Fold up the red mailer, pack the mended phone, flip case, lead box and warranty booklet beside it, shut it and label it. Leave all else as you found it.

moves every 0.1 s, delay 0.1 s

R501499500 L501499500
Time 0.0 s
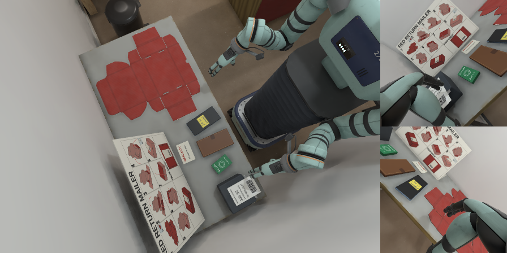C580 R535708346500600500411500454081t513490603i518589604m503590605e603713383 L570708246500600500589500546080t513510603i518411604m503410605e641709283

Le502501495
Le504501489
hold
hold
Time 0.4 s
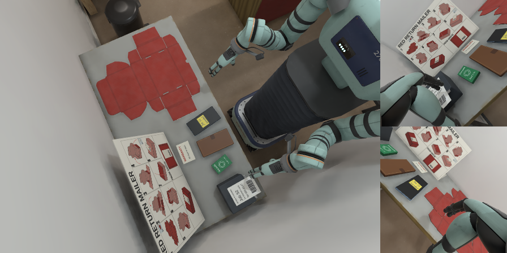C580 R535708346500600500411500454081t513490603i518589604m503590605e603713383 L570709246500600500589500546080t513510603i518411604m503410605e642709280

R501498501
L501498501
hold
hold
B500499500
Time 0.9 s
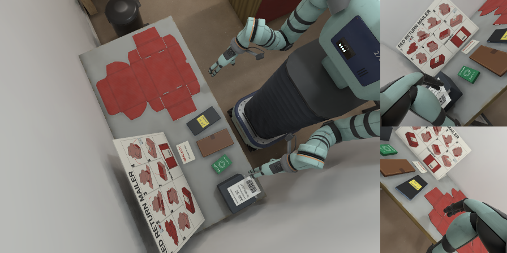C580 R535708346500600500411500454081t513490603i518589604m503590605e603713383 L570708246500600500589500546080t513510603i518411604m503410605e642709280

B501493500
B501483499
B502472499
B503461498
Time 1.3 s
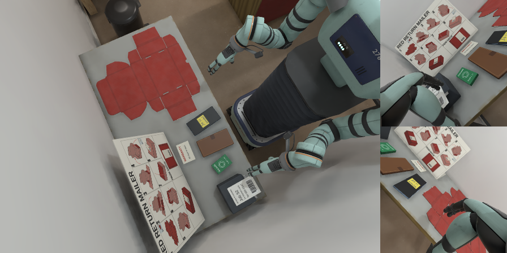C580 R532708351500600501411500454081t513490603i518589604m503590605e599713389 L567709251500600501589500546080t513510603i518411604m503410605e638709286

B504453498
B504446498
B504440497
B504436497
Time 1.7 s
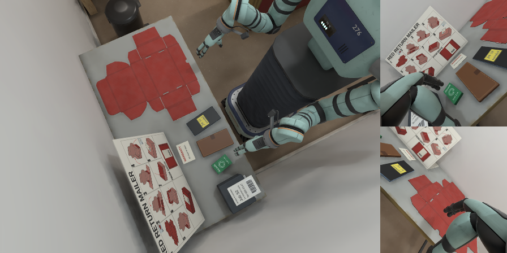C580 R519708373500600500411500455081t513490603i518589604m503590605e587713409 L553709272500600500589500545080t513510603i518411604m503410605e626709306

B505435497
B505435497
B505436497
B504440497
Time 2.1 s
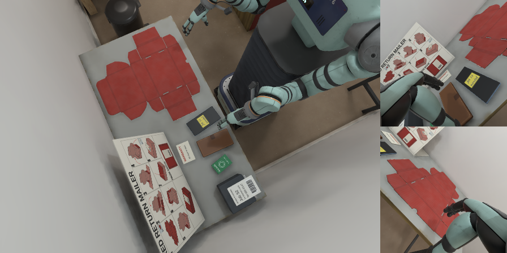C580 R504708399500600500410500455081t513490603i518589604m503590605e573713434 L537708298500600500590500545080t513510603i518411604m503410605e610709331

B504446498
B503453498
B503461498
B502471499
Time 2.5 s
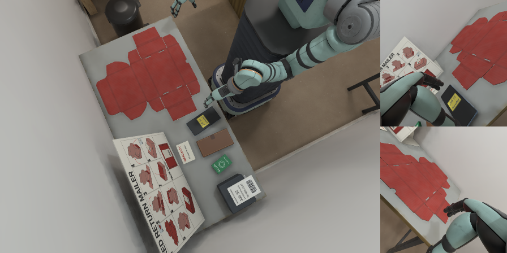C580 R493708419500600500410500456081t513490603i518589604m503590605e563713452 L526708317500600500590500544080t513510603i518411604m503410605e600709349

B501482499
hold
hold
hold
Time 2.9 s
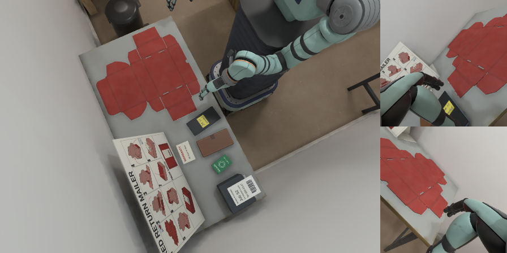C580 R491708422500600500410500456081t513490603i518589604m503590605e560713456 L523708321500600500590500544080t513510603i518411604m503410605e597709353

hold
hold
hold
hold
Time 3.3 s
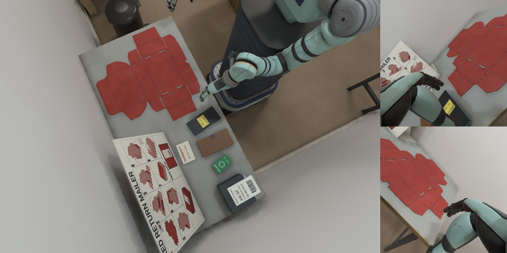C580 R491708422500600500410500456081t513490603i518589604m503590605e560713457 L523708321500600500590500544080t513510603i518411604m503410605e597709353

hold
hold
Lt500501500i500499500
Lt500506498i500493497m500496498
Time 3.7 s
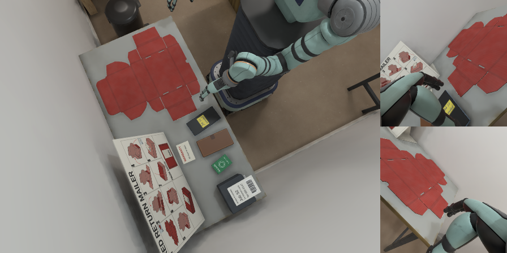C580 R491708422500600500410500456081t513490603i518589604m503590605e560713457 L524708321500600500590500544080t513511603i518411604m503410605e597709353

Lt499513493i500490494m500489494
Lt500517489i500483489m500484490
Lt500515489i500484488m500484489
Lt501509491m500489491
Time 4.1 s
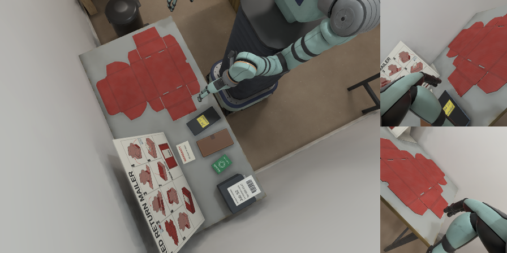C580 R491708422500600500410500456081t513490603i518589604m503590605e560713457 L524708321500600500590500544080t512527594i518396596m503395596e597709353

Lt501504495i500495494
Lt500502498i500497497
hold
Rt500499500i500502500 Li500499499
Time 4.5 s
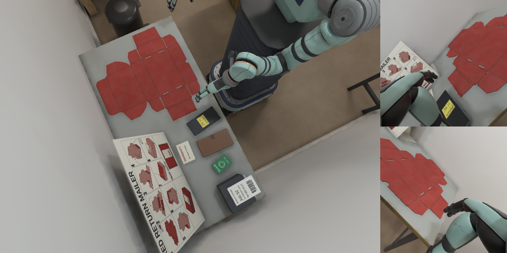C580 R491708422500600500410500456081t513490603i518589604m503590605e560713457 L524708321500600500590500544080t513531589i518390590m503390591e597709353

Rt500494498i500507497m500504498
Rt498487493i500514492m500511494
Rt499483489i500517489m500517489
Rt500485489i500515489m500516488
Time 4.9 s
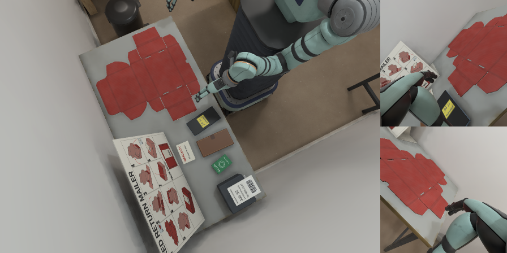C580 R491708422500600500410500456081t511478597i518600599m503600600e560713457 L524708321500600500590500544080t513531589i518390590m503390591e597709353

Rt501491491i500510491m500511491
Rt501496495i500508492
hold
Ri500501497
